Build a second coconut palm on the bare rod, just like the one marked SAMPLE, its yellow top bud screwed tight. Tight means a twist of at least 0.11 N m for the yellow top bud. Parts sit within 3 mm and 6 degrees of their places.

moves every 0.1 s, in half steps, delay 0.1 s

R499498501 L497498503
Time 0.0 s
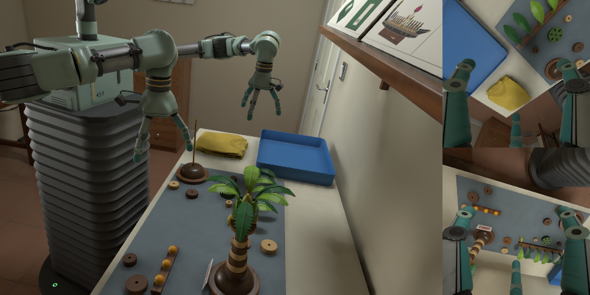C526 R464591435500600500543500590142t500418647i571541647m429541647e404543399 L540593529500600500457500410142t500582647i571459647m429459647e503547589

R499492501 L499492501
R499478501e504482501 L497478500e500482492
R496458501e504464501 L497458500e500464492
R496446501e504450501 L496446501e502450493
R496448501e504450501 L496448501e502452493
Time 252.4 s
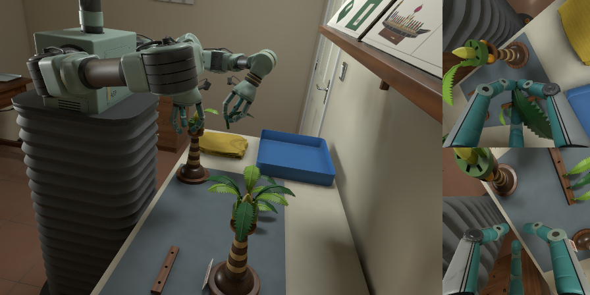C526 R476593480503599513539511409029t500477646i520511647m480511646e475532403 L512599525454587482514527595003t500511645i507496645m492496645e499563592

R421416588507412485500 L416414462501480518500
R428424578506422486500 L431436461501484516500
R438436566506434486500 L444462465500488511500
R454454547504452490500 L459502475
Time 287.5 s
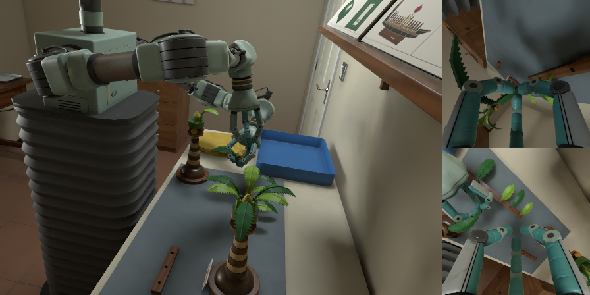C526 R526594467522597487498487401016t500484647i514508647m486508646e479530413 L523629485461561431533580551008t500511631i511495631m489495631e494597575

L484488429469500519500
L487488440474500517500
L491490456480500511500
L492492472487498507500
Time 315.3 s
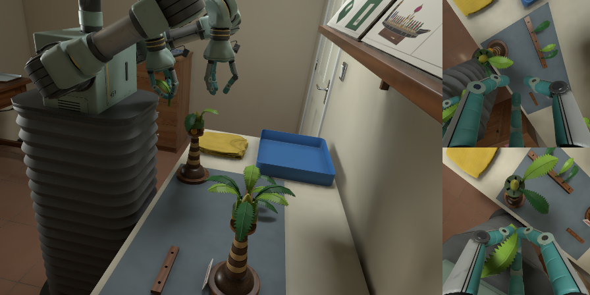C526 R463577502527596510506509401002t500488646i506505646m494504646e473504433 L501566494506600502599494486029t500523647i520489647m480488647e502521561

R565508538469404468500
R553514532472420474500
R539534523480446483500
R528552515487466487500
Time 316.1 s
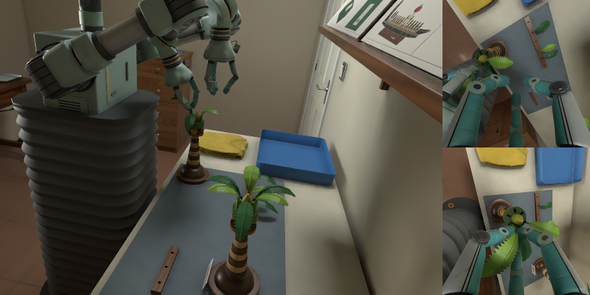C526 R478588511540591511566481427002t500488646i506505646m494504646e474505444 L501566494506600502599494486029t500523647i520489647m480488647e502521561

hold
hold
hold
hold
hold
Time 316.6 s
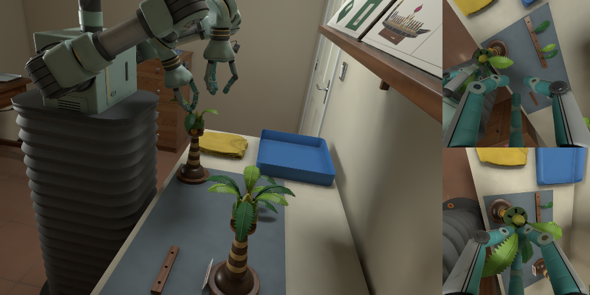C526 R478589511540591512566481427002t500488646i506505646m494504646e475506445 L501566494506600502599494486029t500523647i520489647m480488647e502521561

hold
R499498499
hold
hold
R500498497500496497500
R501500499499492493500
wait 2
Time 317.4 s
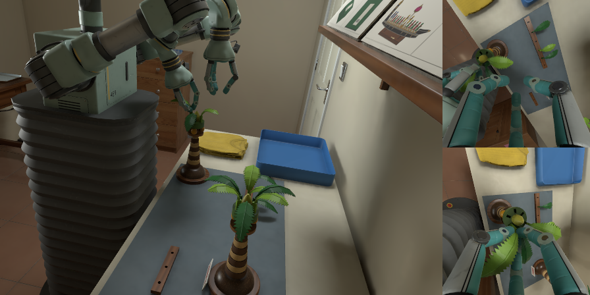C526 R479589511541591512567479428002t500488646i506505646m494504646e475506444 L501566494506600502599494486029t500523647i520489647m480488647e502521561

R497498500
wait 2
R496498499500498500500
R494498500
hold
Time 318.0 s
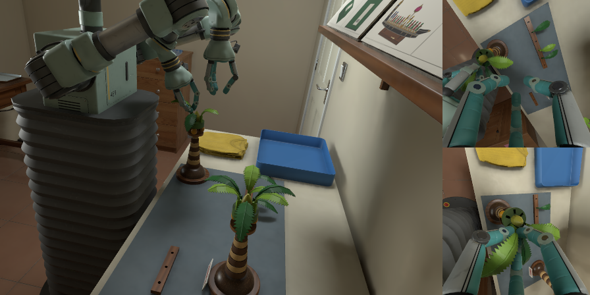C526 R479590511542590512568478430002t500488646i506505646m494504646e475505445 L501566494506600502599494486029t500523647i520489647m480488647e502521561

hold
R497500500
hold
hold
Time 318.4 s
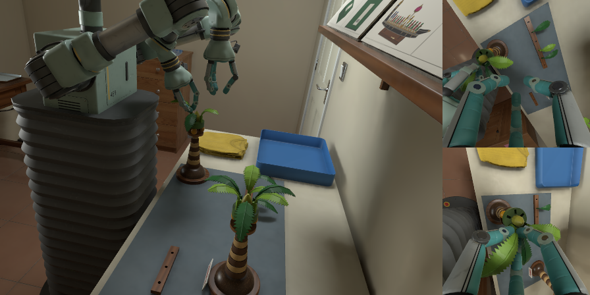C526 R479590511542590513568478430002t500488646i506505646m494504646e475505445 L501566494506600502599494486029t500523647i520489647m480488647e502521561

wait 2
R497500497
R497502497501500501500
hold
R499504499
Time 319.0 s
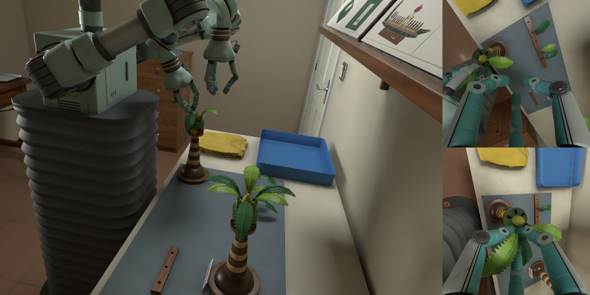C526 R479590511541590513568479430002t500488646i506505646m494504646e475506445 L501566494506600502599494486029t500523647i520489647m480488647e502521561

R497504500
R497504500
hold
Ri495497496m504498498
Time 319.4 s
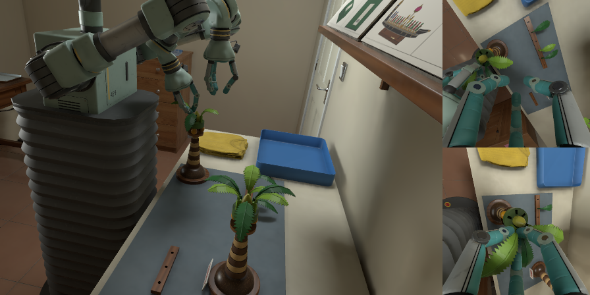C526 R479591511541590513568479430002t500488646i506505646m494504646e475507445 L501566494506600502599494486029t500523647i520489647m480488647e502521561

hold
hold
R497500497
R499502499500502500500
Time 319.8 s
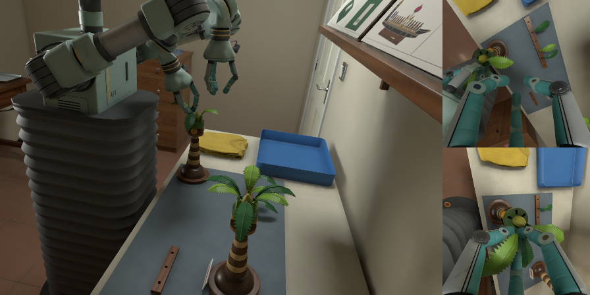C526 R479591511541590513568479430002t500488646i506505645m494504646e475507445 L501566494506600502599494486029t500523647i520489647m480488647e502521561

R499506499499502501500
R499508499
R499508499499500501500
R497506500
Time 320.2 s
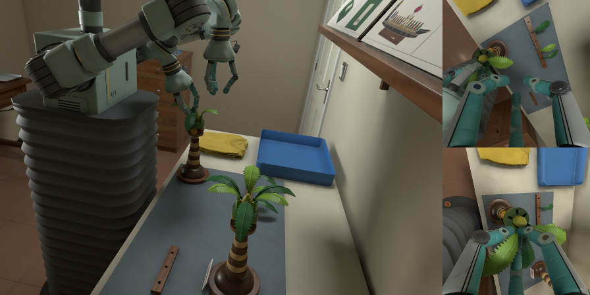C526 R479593511541591512568479430002t500488646i506505645m494504646e476508445 L501566494506600502599494486029t500523647i520489647m480488647e502521561

hold
R497500500i496498498m503499498
Rt500501500i499499500m501500500
Rt500499500i500500499m500500501
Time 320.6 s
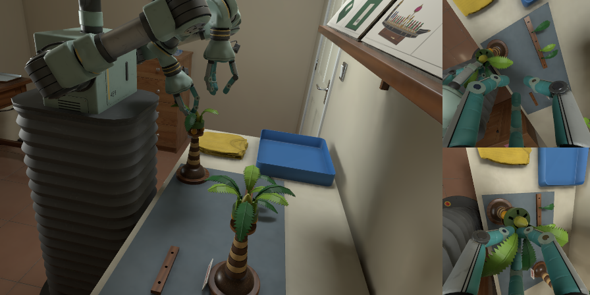C526 R479594511540591512568479430002t500488646i506505645m493504646e476508446 L501566494506600502599494486029t500523647i520489647m480488647e502521561

Rt500500499i500500499m501500500
Rt500500499m501500500
Rt500501500m501500499
Ri499499500
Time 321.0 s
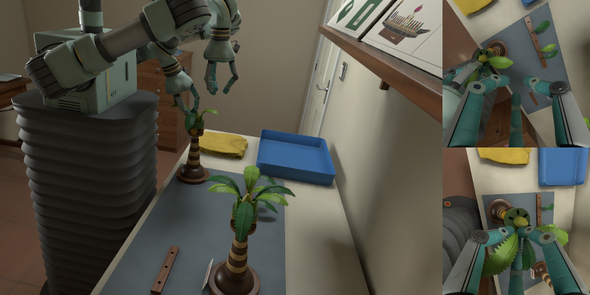C526 R479594511540591512568479430004t500487645i507505645m493504646e476508446 L501566494506600502599494486029t500523647i520489647m480488647e502521561

Rm501499499
Rt500496500i503501500m496502499
R494500497t500494500i503502500m495502499
R489500497500498500500t500495500m496502500
R486500497500496500500t500497501i506503501m493504501
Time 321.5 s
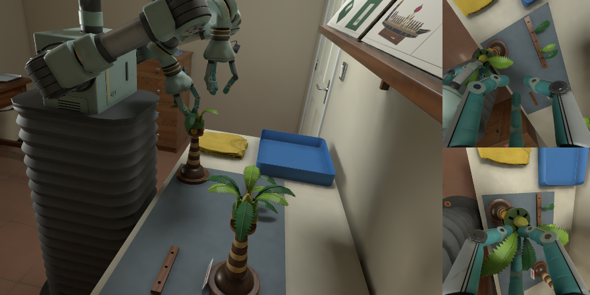C526 R479594511540591512568479430010t500483646i509506645m490506645e476508446 L501566494506600502599494486029t500523647i520489647m480488647e502521561

R484498498500494500500t500497501i507504501m493504501
R484496496499494499500t500493501i510505501m490506501
R484494496499494499500t500497500i506503500m496503500
R483490494500494497500t500490500i510505500m491506500
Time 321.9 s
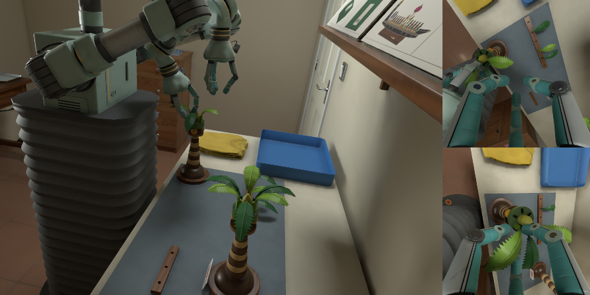C526 R477594511540591513570479432027t500478647i517511647m482510646e476508446 L501566494506600502599494486029t500523647i520489647m480488647e502521561

R483486494t500491500i509505500m492505500
R487488496
Rm496502500
hold
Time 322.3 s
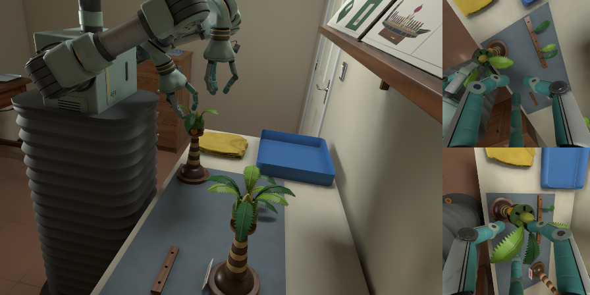C526 R474592510541590514572478434046t500469647i526516647m474515646e475506446 L501566494506600502599494486029t500523647i520489647m480488647e502521561

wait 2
R489486497t500492500i507504500m493504500 L511520503500488503500t500495500i495503500m505503500
R480470494t500490500i509505500m491505500 L530546507498474507500
R479450493 L554580512501456513500t500495500i495503500m505503500
R483434494t500498500i503501500m497501500 L568602515503444517500t500498499i496502498m504502498
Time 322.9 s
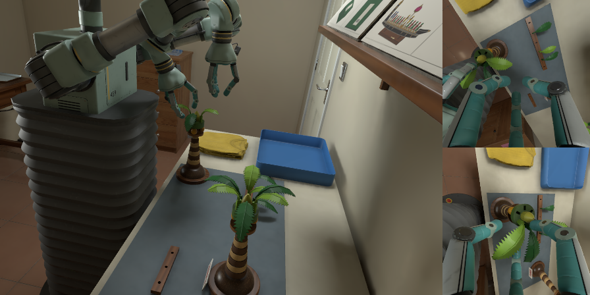C526 R473590510541590514572478434059t500462647i532519647m468519646e474505445 L503569494504600502600496492022t500520647i517491647m483490647e503524561

R489420494t500498500i503501500m497501500 L578616517505438517500t500495498i494503497m507504497
R493414496499500501500t500498500i502501500m498501500 L579624515505438517500t500498500i499500500m501500500
R497426489499498504500 L575626511505444514500i501499501
R500446477498498507500 L569628508507448513500t500501501
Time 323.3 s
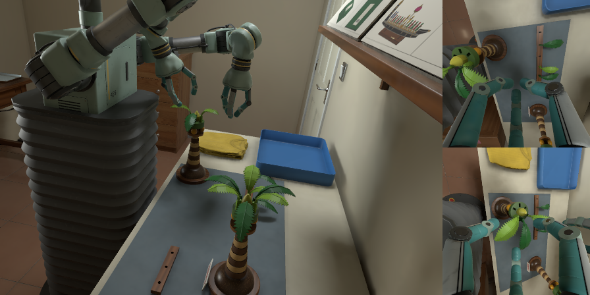C526 R471578509541590514572478434068t500458647i536521647m464521646e469497440 L516589497492600504596507528011t500515645i512493645m489493645e507539563

R506482452494500514500 L562630512510450513500
R512516427493500521500 L556632518513448513500m499500500
R520546403491500525500 L552634525513448513500
R524566387493500521500 L545632526514450511500
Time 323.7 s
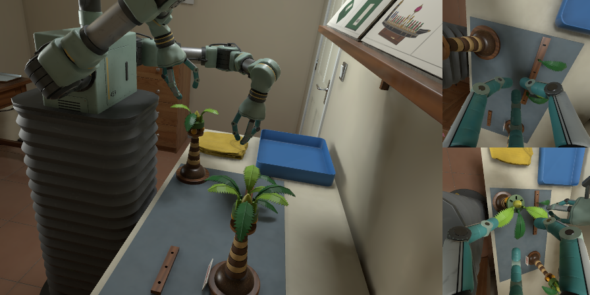C526 R472573502534593512574482435069t500457647i537521647m463521646e467497430 L528612500481598505581513557015t500516646i513492646m487492647e508554560

R524578382494500517500 L534620520510464507500
R524586384494500511500 L521602510506478503500
R524592393496500510500 L511572503
R524598398494500511500 L504548501
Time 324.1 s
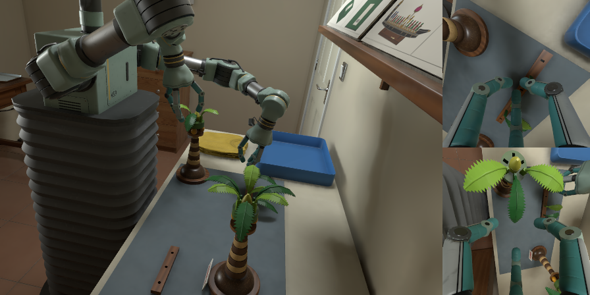C526 R477586482522597508576488436070t500457647i537521647m463521646e468508410 L535635503474596506564513576015t500516646i513492646m486492647e507568556

R527602404494500514500 L501522501
R529604407493502515500e491572433 L500508500500500500500
R532606410493502515500e491570445 Le497510489
R531604414493500515500e492566455
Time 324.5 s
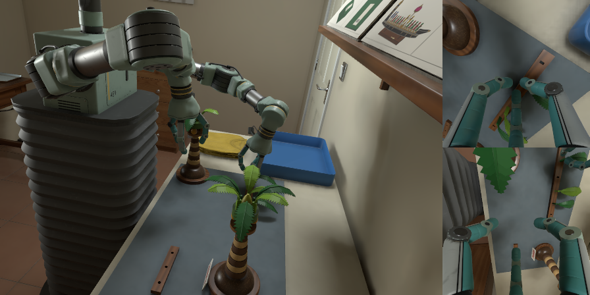C526 R482605464514599505576493436070t500457647i537521647m463521646e467522396 L536642503474596505563513577015t500516646i513492646m486492647e507572554

R526596424493500515500 L496498501
R522580437494500514500
R515558455496500510500
R510536470497500506500
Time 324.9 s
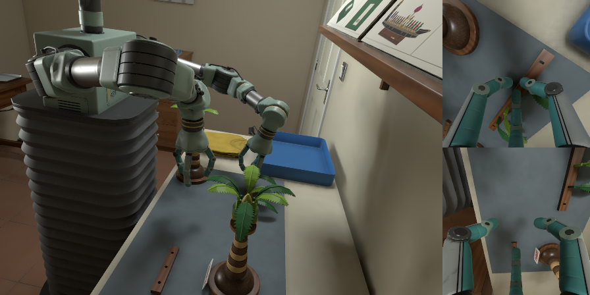C526 R487622450504600501577498436070t500457647i537521647m463521646e466533389 L536642503474596506563513577015t500516646i513492646m486492647e506573554

R504518487497500503500
hold
hold
R499496501
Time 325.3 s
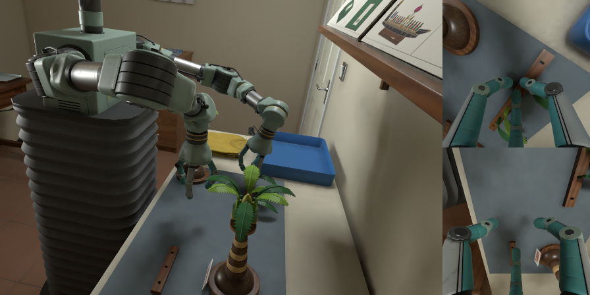C526 R489628446501600500577499436070t500457647i537521647m463521646e466536388 L536642503474596506563513577015t500516646i513492646m486492647e506573554

hold
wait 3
R499496504
L497496503
hold
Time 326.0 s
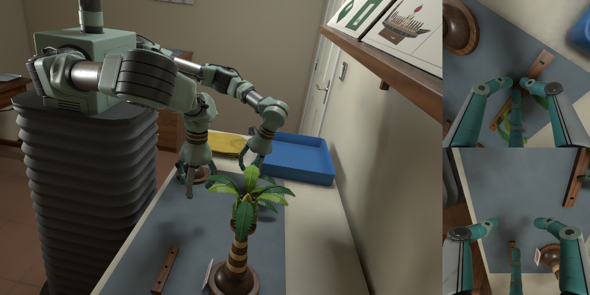C526 R489627446501600500577499436070t500457647i537521647m463521646e466536388 L536642503474596506563513577015t500516646i513492646m486492647e506573554

hold
hold
L501506501
L507514502499502501500
L508520500
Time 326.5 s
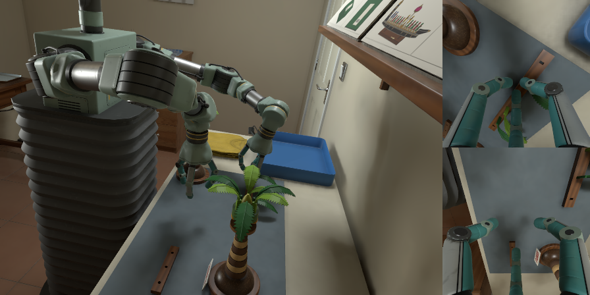C526 R489627446501600500577499436070t500457647i537521647m463521646e466536388 L536642504474596505563513577015t500516646i513492646m486492647e506573554

L510520499
L510518499
L511514500
L513510499
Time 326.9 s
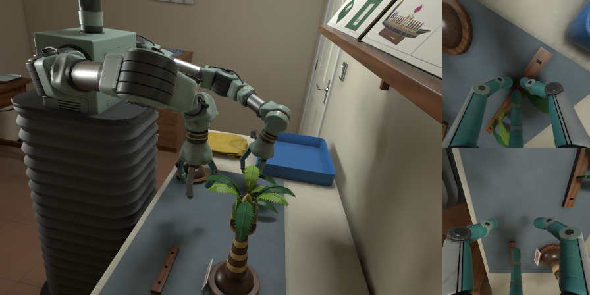C526 R489627446501600500577499436070t500457647i537521647m463521646e466536388 L539646503473596505563514576015t500516646i513492646m486492647e506575550

L513508499
L513506499
L511504500t500497500i498501500m503501500
L504502501t500497499i496502498m504503498
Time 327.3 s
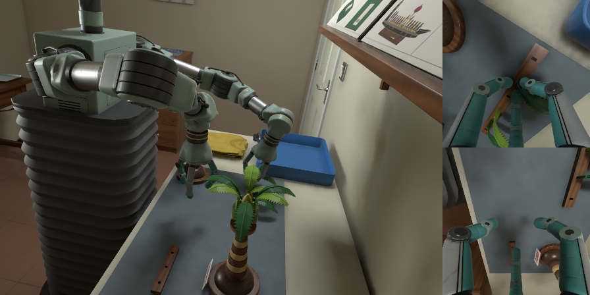C526 R489627446501600500577499436070t500457647i537521647m463521646e466536388 L541648503473596505563514576015t500516646i513492646m486492647e506576546

Lt500496498i494503497m506504497
L493498501t500496498i495503498m506504497
hold
L494494503
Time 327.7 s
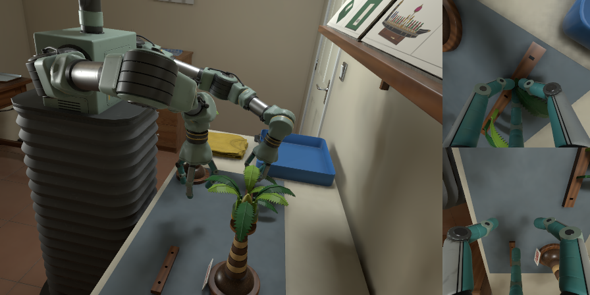C526 R489627446501600500577499436070t500457647i537521647m463521646e466536388 L542648502473596505563514576008t500513645i510494645m489494645e505576545

L494490503
L494486503
L496482501
L497478503
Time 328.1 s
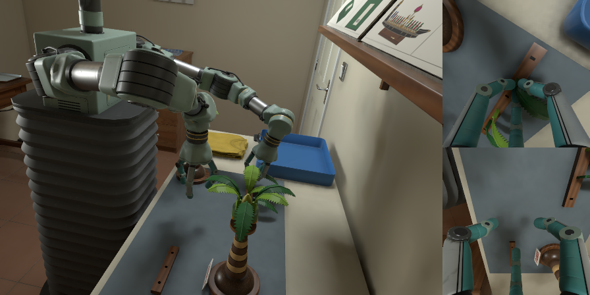C526 R489627446501600500577499436070t500457647i537521647m463521646e466536388 L542648503473596505564514576007t500512645i509495645m490494646e506575546

L497478503i499501500m503502499
L494478503
L493482501i498501499m503502499
L493484501t500498500
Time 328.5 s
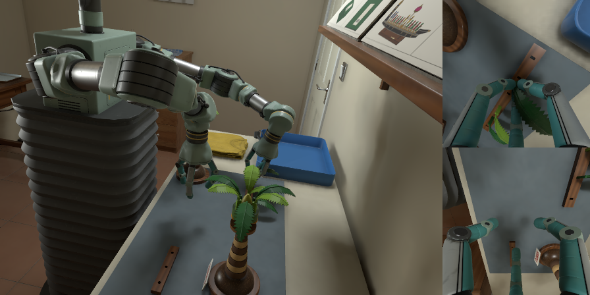C526 R489627446501600500577499436070t500457647i537521647m463521646e466536388 L542644503473596505563514576004t500511645i509495645m492495645e506573547

L494488503m502501499
L494490503i497501499
L496492501m503501499
L496492501i497502499
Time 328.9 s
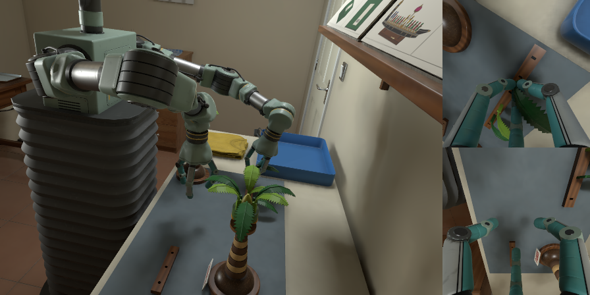C526 R489627446501600500577499436070t500457647i537521647m463521646e466536388 L541643503473596505563513576003t500510645i509495645m492496645e506572548

L496492501
hold
Lt500498499
hold
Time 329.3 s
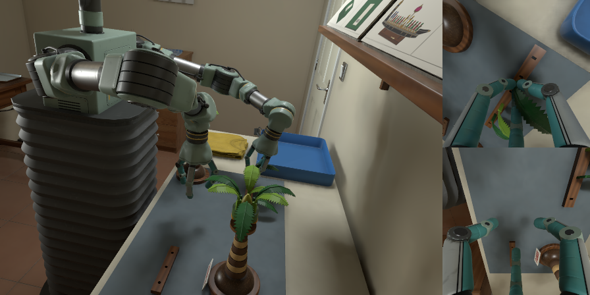C526 R489627446501600500577499436070t500457647i537521647m463521646e466536388 L541642503473596505563514576002t500510645i508496645m492496645e507572548

Li496501498
hold
hold
R486478514501496501500 L499472501
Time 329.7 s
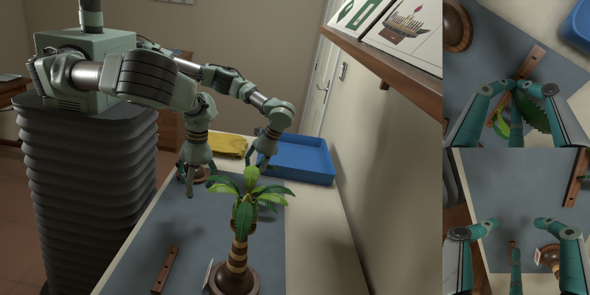C526 R489627446501600500577499436070t500457647i537521647m463521646e466536388 L541642503473596505563514576002t500510645i508495645m492496645e507572548

R476456529501490501500 L494444503500498500500m503500499
R460426550503480503500 L480418505499492501500
R448408564503474506500 L460410514496482507500
R442396573504470507500 L439402526494474511500
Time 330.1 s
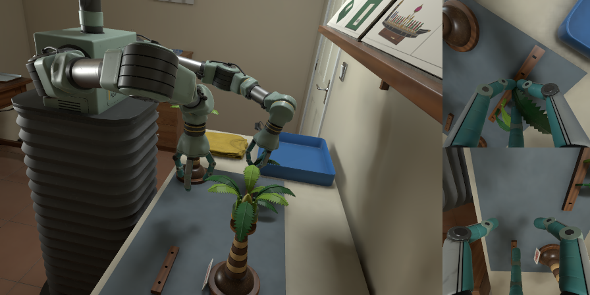C526 R486621450500600501580500440070t500457647i537521647m463521646e466532390 L540634503473596505562514577002t500510645i508495645m492496645e507567551

R442392578504468507500 L425398537494468514500
R447390583507466507500 L416392546496468516500
R451390584507464507500 L414390550496470516500
R452390586507466507500 L416386551496472516500
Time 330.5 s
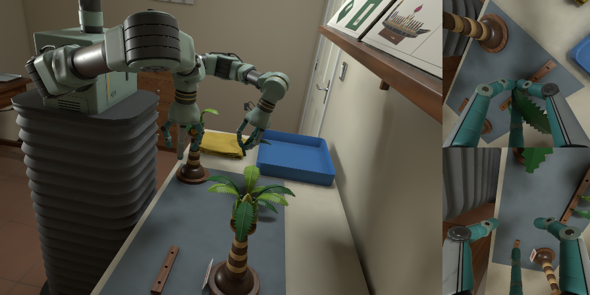C526 R476603463496600503590505457070t500457647i537521647m463521646e467520397 L529617508467594496547520586002t500510645i508495645m492496645e507562568

R452392583507468507500 L417386550496474516500
R451392584507470507500 L415386547497474517500e478478572
R454396581508472506500e495444561 L412388541498472518500e478486561
R457408573507476504500e495450558 L411402526498470521500
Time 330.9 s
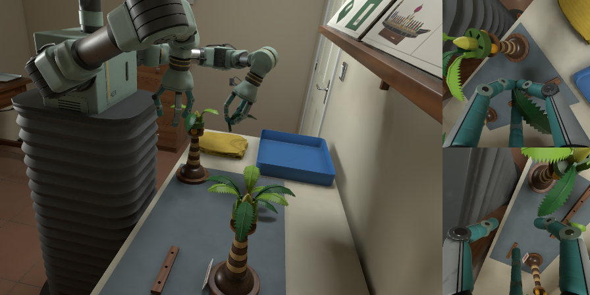C526 R468583478491599506597510476070t500457647i537521647m463521646e467509407 L514597516460591487530526592002t500510645i508495645m492496645e503556584

R464422560506480503500 L414420509498470521500
R473444543503486503500 L418450490498474521500
R483462528503490503500 L428478478500476520500
R490480513 L445514475500484514500
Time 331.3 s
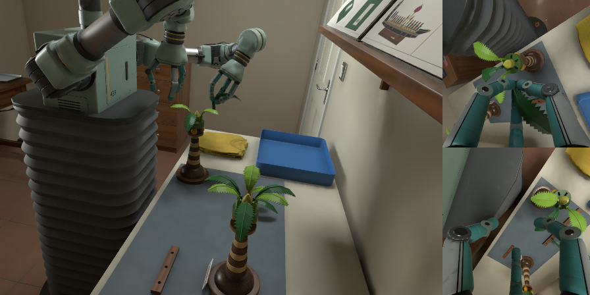C526 R461569490488599507599512490070t500457647i537521647m463521646e466500417 L499582519453586479510529595002t500510645i508495645m492496645e500558591

L462538481500490508500
L478546488
L484538496
L490522498
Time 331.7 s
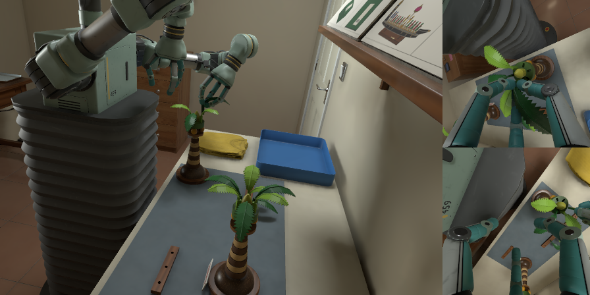C526 R460567492487599508599513492070t500457647i537521647m463521646e466500418 L491587516450583475500530596002t500510645i508495645m492496645e499567591

hold
hold
R497498497
hold
L499498499
